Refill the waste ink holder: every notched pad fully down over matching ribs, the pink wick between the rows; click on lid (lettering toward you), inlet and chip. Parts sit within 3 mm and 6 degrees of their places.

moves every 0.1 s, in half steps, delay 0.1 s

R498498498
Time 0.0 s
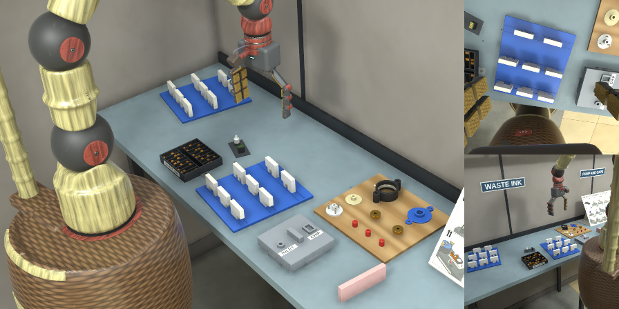C534 R498725624499600500573500432132e432590574

B501504500
B503515500
R498496500 B506531500
B508545500
B510555500
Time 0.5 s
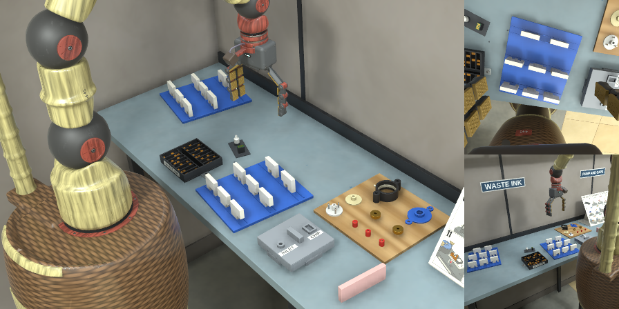C534 R494725629499600500573501432132e429590579

B511560500
B511560500
B510555500
B509546500
B506532500
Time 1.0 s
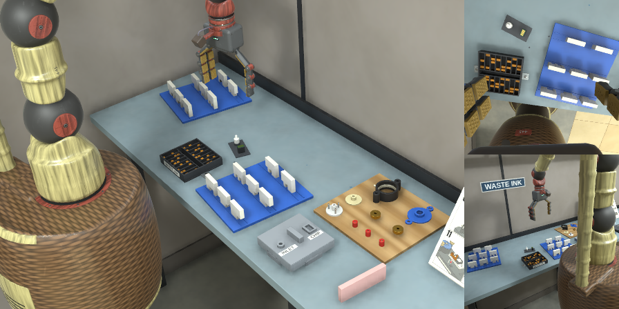C534 R475725654500600499573500432132e411590602

B503516500
hold
hold
hold
hold
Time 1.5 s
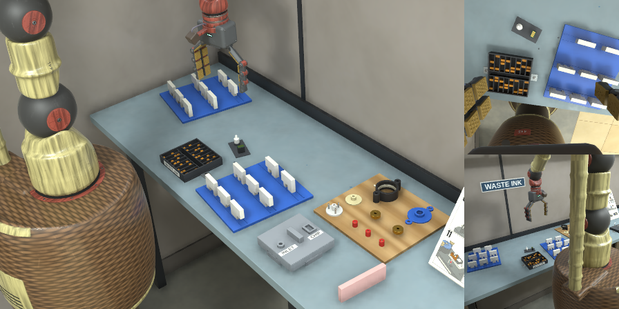C534 R472725658499600500573500432132e406590609

hold
hold
hold
hold
hold
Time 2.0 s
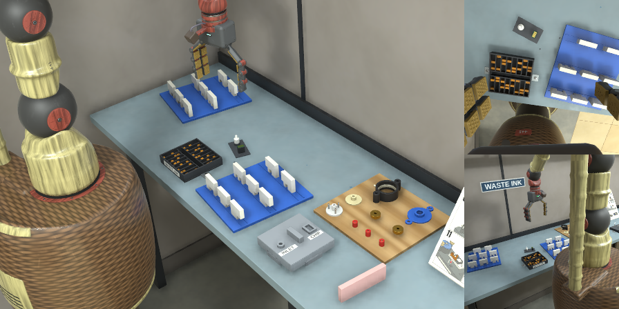C534 R472725659499600499573500432132e406590609

R498506498e505510505
R498520498e505526505
R498534498e505540505
R500536498e505544503
R500528498e504534503
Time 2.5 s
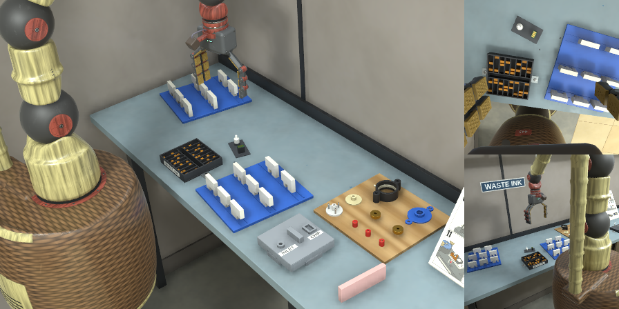C534 R472730659499600499573500432132e407594609

hold
hold
hold
hold
hold
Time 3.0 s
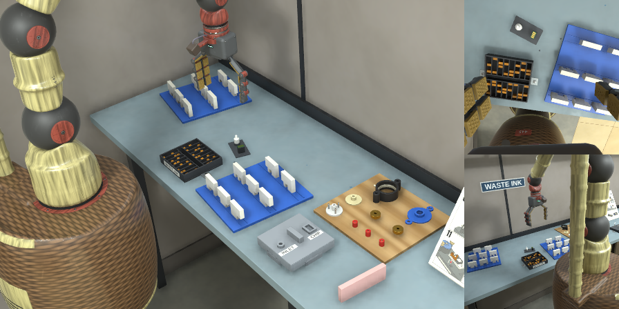C534 R472733658499600500573500432132e406598609

R500500498500502500460
R503504495500510500460
R510510492500524500460
R519518486500544500500
R528526483500560500500
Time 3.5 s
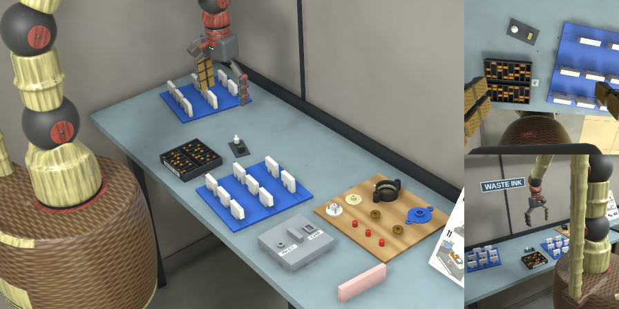C534 R473735658499600499565500424132e408599609

R535536479500570498460
R540542473500572498460
R544546472502572498460
R545548470502572500460
R547548471500572498460
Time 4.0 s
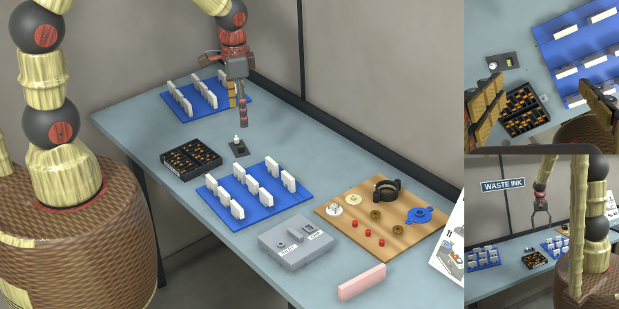C534 R483745652499600500509500400094e417603612

R547548471498572498460
R544550472500572498464
R542550474500572498500
R538552475500572498500
R533550478500572498500
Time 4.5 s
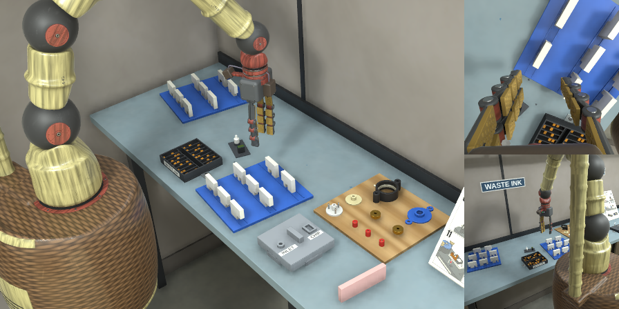C534 R495759646499600500447500415048e430611614

R524546484500568498500
R514536491500558498500
R505528495498540498500
R501518496500522500500
R500508500
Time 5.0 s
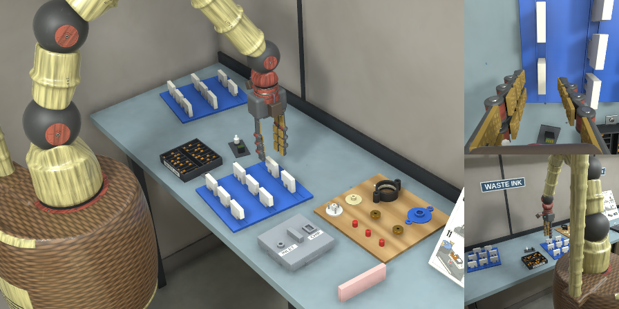C534 R500769643500600500414500450044e439618615

hold
hold
R496496499
hold
hold
R498496500
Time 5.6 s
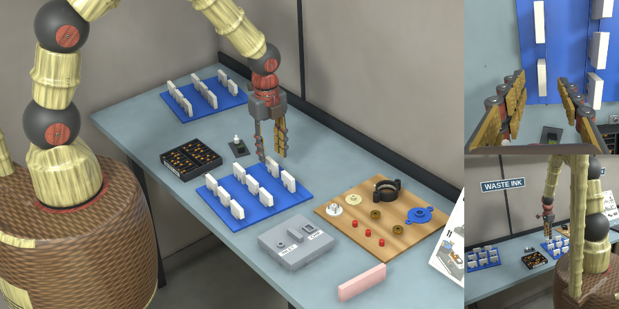C534 R500770643499600500413500451044e440618615

R496494499
hold
R496494499
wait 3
R500508500498500498463
R500520500
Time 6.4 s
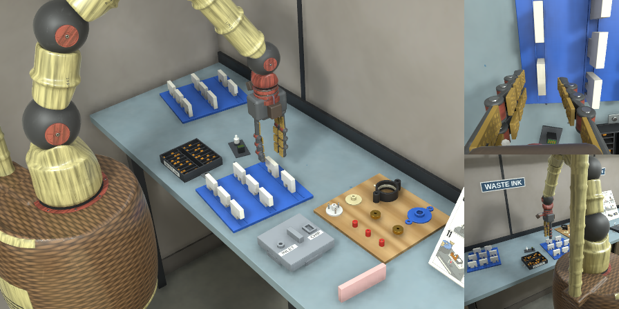C534 R500770642499600500413500451044e440618615

R498526500
R498520500
R498510500
hold
hold
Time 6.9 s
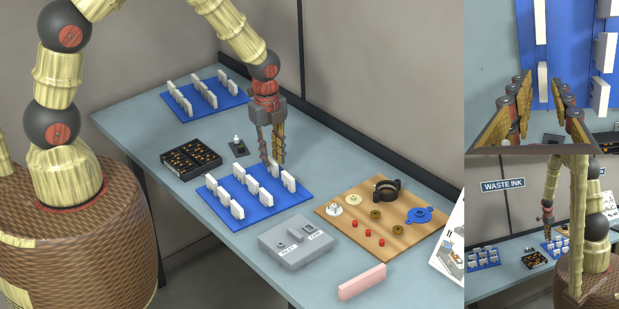C534 R500775643500600499413500451022e442621617

hold
hold
hold
hold
R496478499500500500504
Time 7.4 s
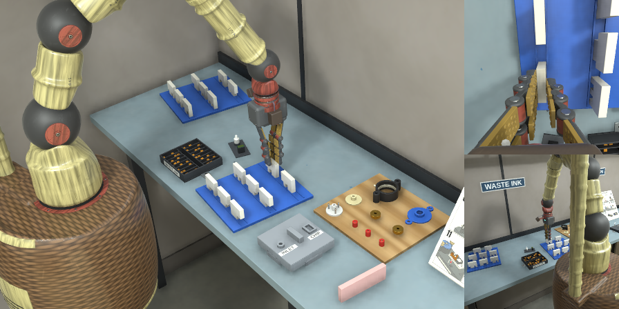C534 R500775643500600500413500451011e442621617

R496458499500496500500
R493432503500484500500
R482422509500468500500
R460426527500450500500
R434444542500436502500
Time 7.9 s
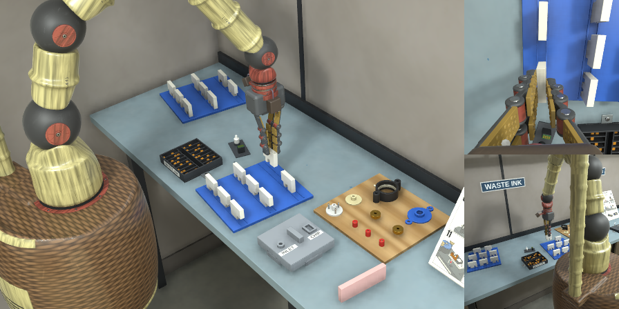C534 R499766643501600500417500445011e436615614

R415468556500430502500
R403484564500430502500
R397496567500430502500
R399498567500428502500
R399498565500428502500
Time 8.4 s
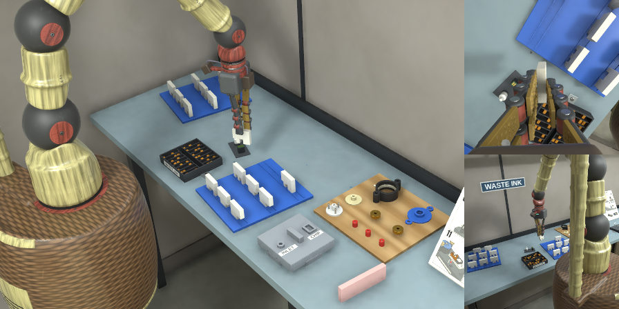C534 R478756657501600499464499407011e421608618

R399498563502428502500
R401498566502430502500
R401502564502430502500
R408508559502432502500
R420514551502436502500
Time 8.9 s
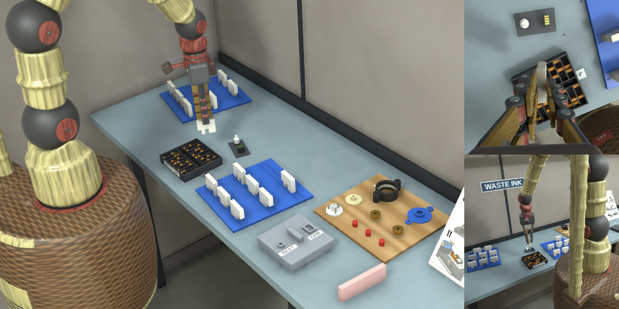C534 R454757673501600499525499403011e409606624

R446520534502454502500
R472522519502472502500
R491516504502488502500
R498506500
hold
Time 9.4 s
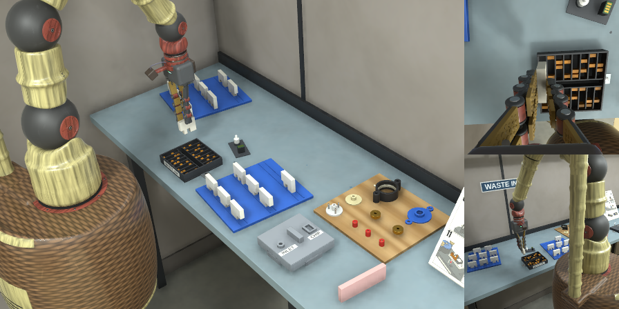C534 R442761681500600499557499418011e407608629

hold
hold
hold
hold
R503498495
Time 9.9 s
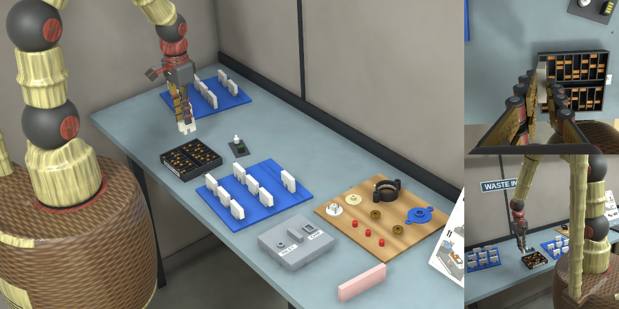C534 R441762681500600499557500418011e407608629

hold
hold
hold
R501496496504500503500
R503500495505500505500
R503512495
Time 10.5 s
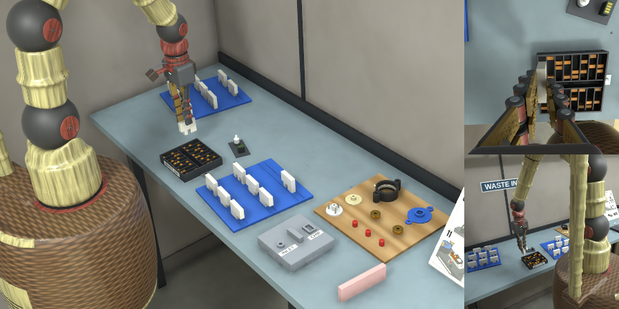C534 R442762681499600500557500418011e407608629

R503524495
R500530498
R500526498
R498522498
R501520496
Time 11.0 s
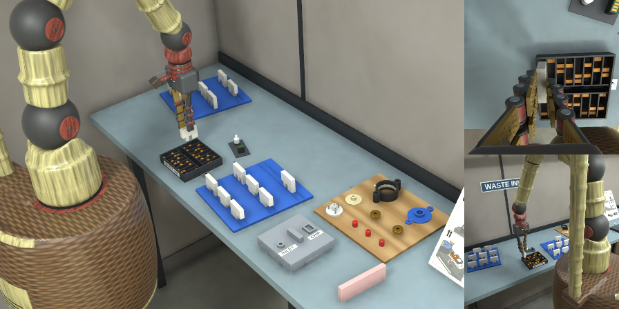C534 R442768681497600501557502418011e410611632

R500516498
R500514498
R498512498
R499514496
R499514496
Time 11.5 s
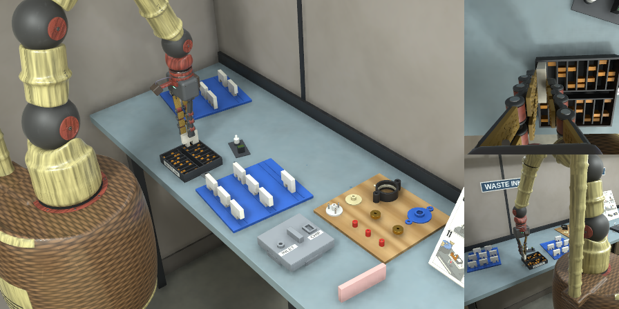C534 R442773681498600502557503418011e412613635

R499514496
R499514496
R501514496
R501510496
hold
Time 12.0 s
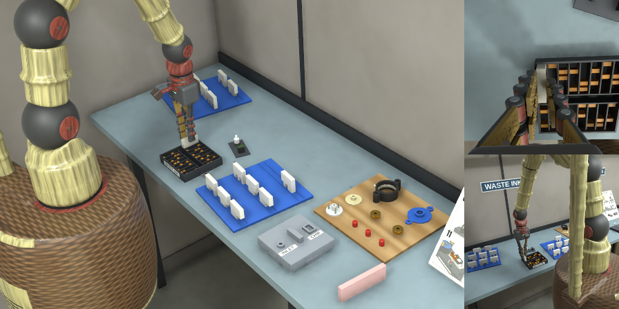C534 R442776681498600502557503418011e414616637

hold
R499500496500500500533
R499496496
R499494496
R499492496
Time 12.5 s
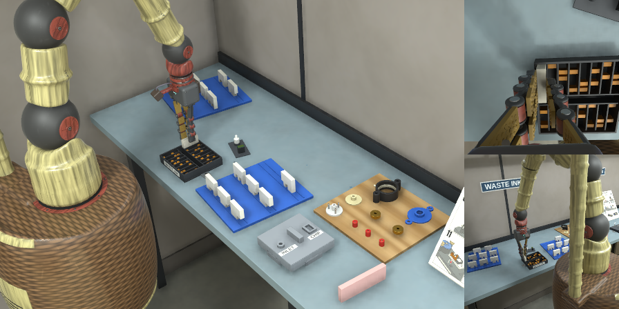C534 R442776680498600502557503418011e414616637

R498490498
R500490498
R500492498
R500492498
R500490498
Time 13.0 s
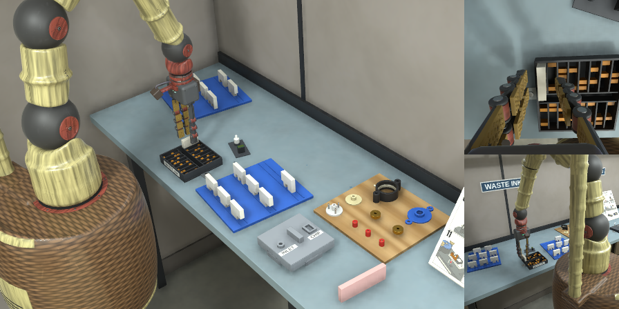C534 R442775680498600502557503418042e413615636

R500486498500502500500
R500478500500508500500
R499470506500520500500
R498464522500542500500
R496464540500562500500
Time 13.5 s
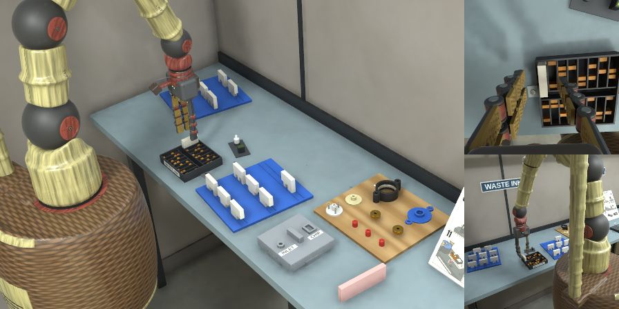C534 R442771681498600502552503415044e411613634

R493470564500574500500
R492478580500578500500
R492488588500578500500
R492494590500578500500
R490496588500578500500
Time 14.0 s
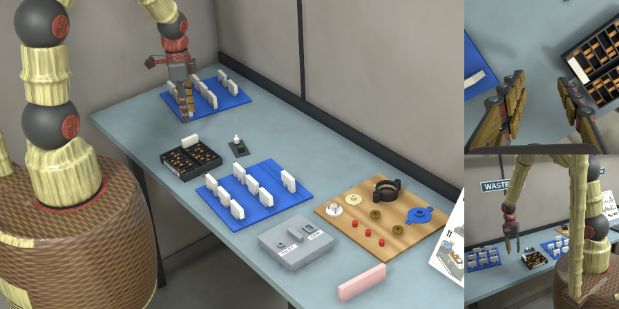C534 R440765698500600502493502400044e408613640

R490496588500580500500
R490496588502580500500
R491502584502578502500
R493506572502574502500
R495512556502570500500
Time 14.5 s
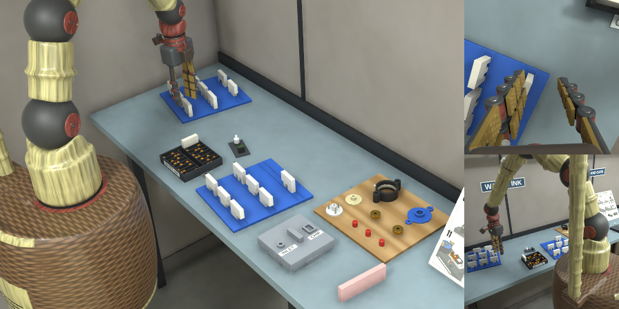C534 R438766721501600500432500427044e408621653

R497514534502550500500
R499514516502528500500
R500508502502512500500
hold
hold
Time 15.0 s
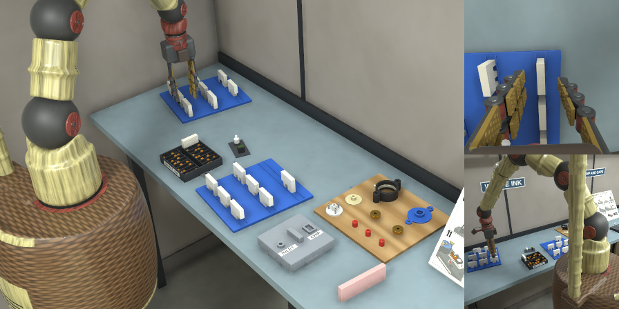C534 R437770729500600499410500457044e408626660

hold
R500498498
R503504496500500500463
R505514495
R505522495
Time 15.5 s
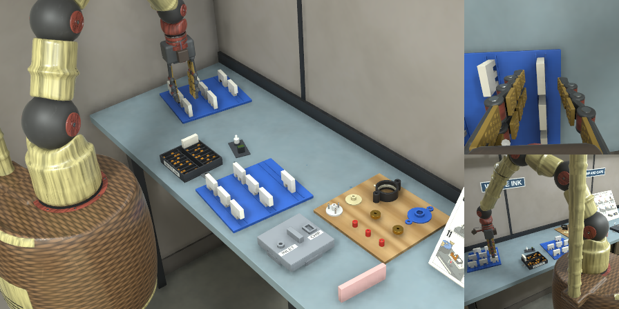C534 R437770730500600500409500458044e409627660

R503522496
R500516498
hold
hold
hold
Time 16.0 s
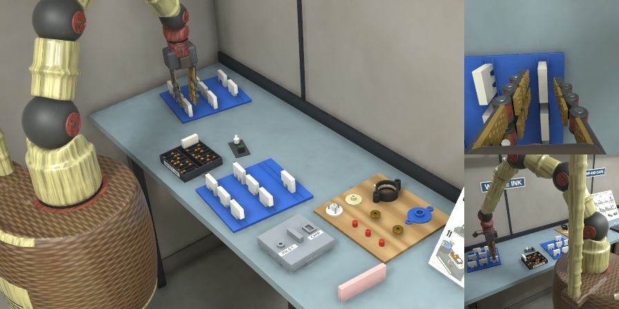C534 R438775729500600500409500458028e410629662

hold
hold
hold
R499482496
R499464496500498500504
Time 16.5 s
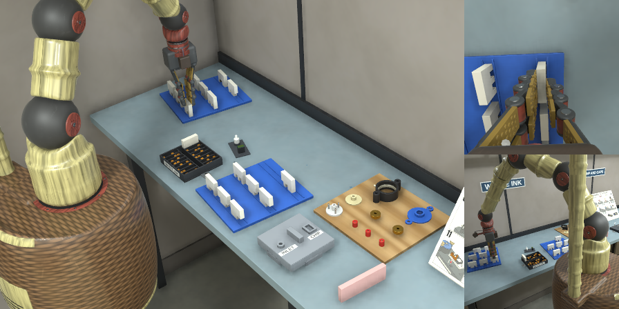C534 R438775729500600500409500458011e410629662

R499438494500486500500
R498428487500470500500
R495428466500450500500
R491442443500434500500
R486460418498426500500
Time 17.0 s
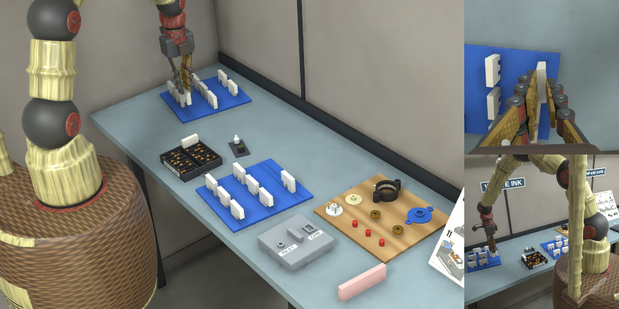C534 R438762727500600500419500441011e407621654

R483476403498424500500
R481490394498424500500
R483496392498424500500
R483498392498426500500
R483498392498426502500
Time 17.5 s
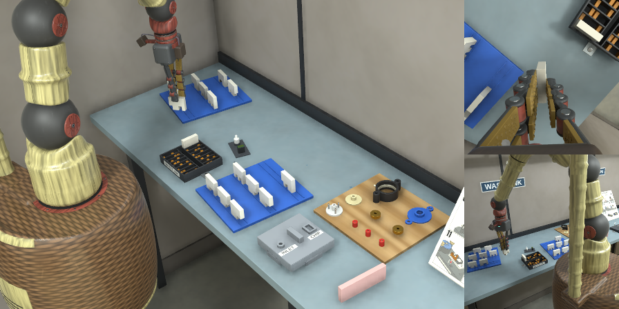C534 R434757703501600501472501404011e402610638

R483498392498424502500
R483502394498424500500
R485508405498426500500
R485514422498432500500
R492520449498452500500
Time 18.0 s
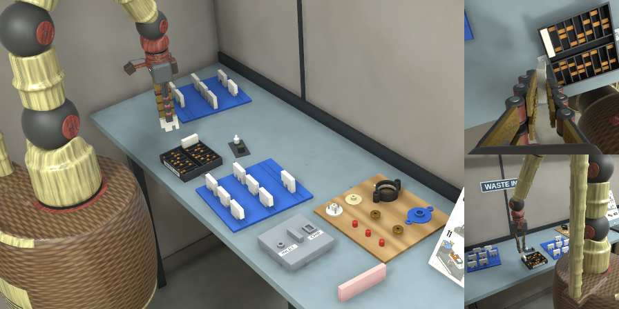C534 R429758678500600501536501407011e399604623

R497522473498472500500e510504512
R500516490498488500500e512504519
R499504496
hold
hold
